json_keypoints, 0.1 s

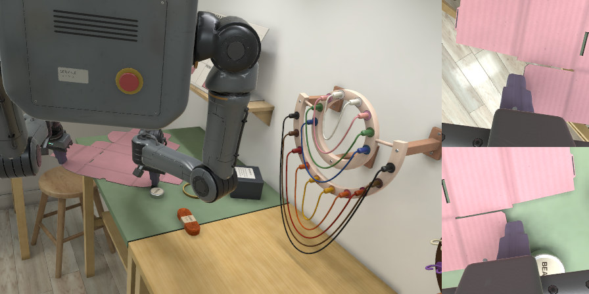R 421 -92 22, 33 -10 -94, -29 -96 0, 0. L 523 255 23, 33 -10 -94, -28 -96 0, 0. Base. Camera -748 -139 722, 90 -13 -42, -8 -99 13
{"right": {"points": [381.7, -79.8, 134.5, 423.9, -82.1, 21.8, 418.1, -101.3, 21.8]}, "left": {"points": [483.4, 266.4, 135.2, 520.5, 245.2, 22.6, 526.1, 264.4, 22.6]}, "base": [0.0, 0.0, 0.000]}

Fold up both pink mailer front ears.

{"right": {"points": [380.3, -97.4, 135.5, 422.5, -95.5, 22.8, 418.6, -115.5, 22.8]}, "left": {"points": [447.3, 253.6, 134.5, 485.4, 236.5, 21.6, 489.2, 256.2, 21.6]}, "base": [0.1, -0.1, 0.000]}
